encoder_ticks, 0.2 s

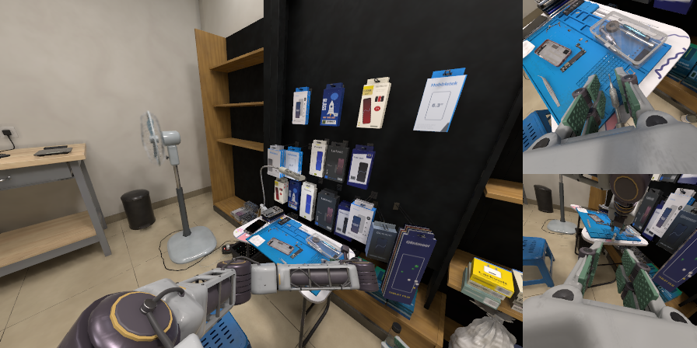R joints 10 32 -39 108 83 -26 127, 532 29 90, 45 87 -21, 89 -46 0, 34. L joints 46 29 -58 82 2 -95 95, 703 293 62, 45 62 -64, 82 -58 2, 28. Torso joints 45. Camera 89 68 692, 64 69 -33, 73 -68 0
2158,2414,1608,3278,2990,1756,3489,34,2574,2375,1383,2983,2071,964,3129,28,45

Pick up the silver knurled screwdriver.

2158,2414,1608,3278,2990,1756,3489,34,2573,2376,1384,2983,2071,965,3129,28,45
